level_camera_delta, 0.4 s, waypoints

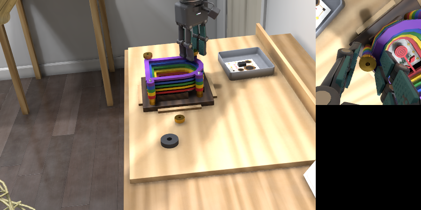R 61 520 1095, 0 100 0, -78 0 -62, 36. Camera 640, -4 54 84, 100 8 0

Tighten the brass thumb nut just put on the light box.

R500501501500391501500
